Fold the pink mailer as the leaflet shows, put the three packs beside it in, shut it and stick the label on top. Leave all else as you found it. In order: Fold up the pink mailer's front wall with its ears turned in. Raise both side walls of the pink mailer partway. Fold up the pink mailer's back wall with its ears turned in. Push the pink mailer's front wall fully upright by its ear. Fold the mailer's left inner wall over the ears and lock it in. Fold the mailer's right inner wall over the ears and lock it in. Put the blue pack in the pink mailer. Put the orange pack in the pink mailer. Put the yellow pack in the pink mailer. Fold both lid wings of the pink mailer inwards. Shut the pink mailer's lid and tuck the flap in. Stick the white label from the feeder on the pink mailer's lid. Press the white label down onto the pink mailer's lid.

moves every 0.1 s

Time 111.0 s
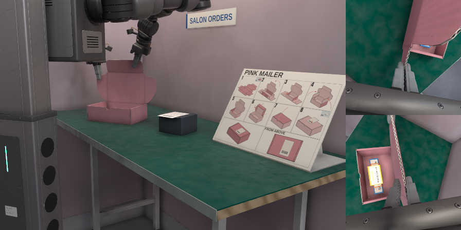C511 R454522680467584543538470588020e523452610 L407541702519597488461496408002e343448682

hold
R501498500500500500515
R507485493
R514469484500500500503
R524475483494501498500
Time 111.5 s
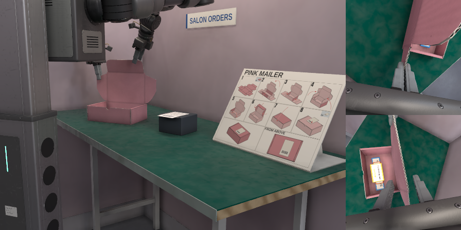C511 R458514675467584542538470588042e525448606 L407541702519597488461496408002e343448682

R534493487486501496500
R537509492482502496500
R535518496481502496503
R530527498481501495500
R523531501482501495500
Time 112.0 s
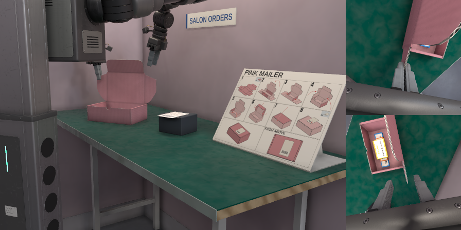C511 R476522672475596513539498592045e523444608 L407541702519597487461496408002e343448682

R513523502487501496500
R504509502
hold
hold
hold
